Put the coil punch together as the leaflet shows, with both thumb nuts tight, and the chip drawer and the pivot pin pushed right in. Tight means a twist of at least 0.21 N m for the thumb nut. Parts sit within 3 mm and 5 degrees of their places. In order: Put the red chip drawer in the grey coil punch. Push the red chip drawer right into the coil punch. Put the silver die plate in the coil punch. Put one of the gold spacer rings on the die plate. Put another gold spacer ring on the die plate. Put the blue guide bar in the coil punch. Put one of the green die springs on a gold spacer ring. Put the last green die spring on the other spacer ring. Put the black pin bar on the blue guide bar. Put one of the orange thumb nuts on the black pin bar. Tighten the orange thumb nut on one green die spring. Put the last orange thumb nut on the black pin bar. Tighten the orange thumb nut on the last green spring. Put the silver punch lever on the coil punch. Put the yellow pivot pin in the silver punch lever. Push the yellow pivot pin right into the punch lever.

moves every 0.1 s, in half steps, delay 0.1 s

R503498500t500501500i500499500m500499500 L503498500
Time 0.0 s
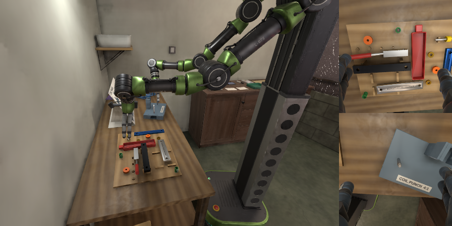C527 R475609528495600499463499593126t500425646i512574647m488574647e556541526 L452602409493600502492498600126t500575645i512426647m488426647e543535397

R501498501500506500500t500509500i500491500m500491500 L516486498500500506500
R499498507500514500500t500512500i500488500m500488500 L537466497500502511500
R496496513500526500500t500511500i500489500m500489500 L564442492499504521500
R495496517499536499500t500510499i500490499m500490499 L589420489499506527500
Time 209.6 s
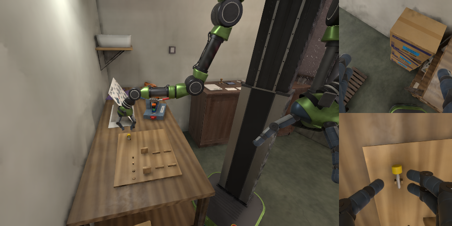C527 R435638457501600498597500523034t500474645i512525647m488525647e537567467 L569560312453577457432500573126t500575645i512426647m488426647e640572382

R504558501
R504550501
R503534500
R503518500500500500500
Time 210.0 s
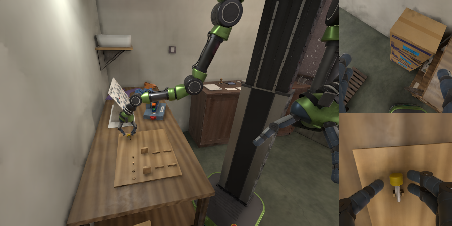C527 R436647458500600498597500524034t500474645i512525647m488525647e535566467 L569560312453577457432500573126t500575645i512426647m488426647e640572382

hold
hold
hold
Rt500504500i500496500m500496500
Rt500505500i500495500m500495500
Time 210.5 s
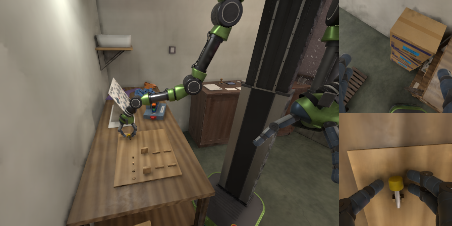C527 R436649458500600498597500524034t500474645i512525647m488525646e535566467 L569560312453577457432500573126t500575645i512426647m488426647e640572382

Rt500505500i500495500
Rt500505500i500495500m500495500
Rt500505500i500495500m500495500
Rt500505500i500495500m500495500
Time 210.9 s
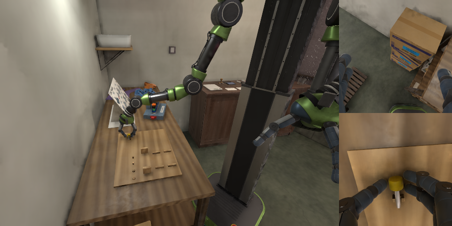C527 R436649458500600498597500524021t500481645i512519647m488519647e535566467 L569560312453577457432500573126t500575645i512426647m488426647e640572382

Rt500505500i500495500m500495500
Rt500501500i500495500m500498500
Rt500503499i500498499m500498499
Rt500508496i500495497m500494497
Rt500513494i500492496m500491496
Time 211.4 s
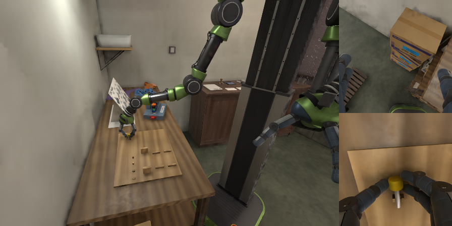C527 R436649458500600498597500524017t500482646i512516647m488517647e535566467 L569560312453577457432500573126t500575645i512426647m488426647e640572382

Rt500513495i500491497m500491497
R501496501t500511496m500491497
R503480500i500490497m500490497
R503458503
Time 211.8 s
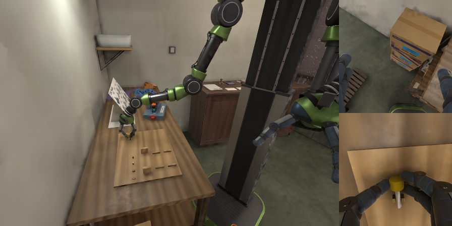C527 R436649458500600498597500524014t500485644i512516646m488516646e535566467 L569560312453577457432500573126t500575645i512426647m488426647e640572382

R504430507
R506406517500502500500
R510388535
R515376553500506500500
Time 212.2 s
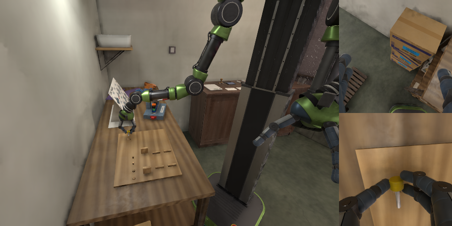C527 R436638459500600498597501524014t500485644i512515646m488516646e539568468 L569560312453577457432500573126t500575645i512426647m488426647e640572382

R520374572500506500500
R521376585500508500500
R523380594501508499500
R526386600501508499500
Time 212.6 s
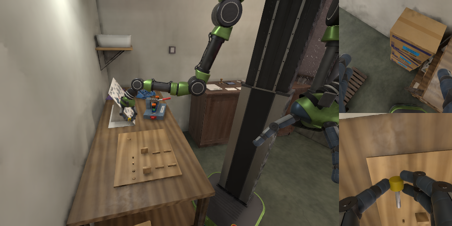C527 R438619470499600498598501521014t500485645i512515646m488516646e543569470 L569560312453577457432500573126t500575645i512426647m488426647e640572382

R527392607501508499500
R527398613501510499500
R529406620501510499500
R530414624501510499500
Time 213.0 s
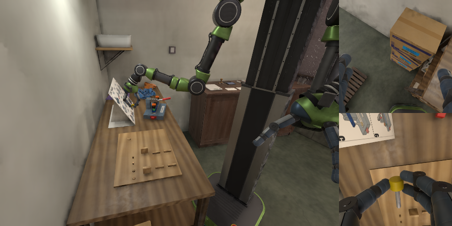C527 R442603486499600498599501516014t500485644i512515646m488516646e542568474 L569560312453577457432500573126t500575645i512426647m488426647e640572382

R532424631501512499500
R533436635501512499500
R533452641500512500500
R536468644501512499500
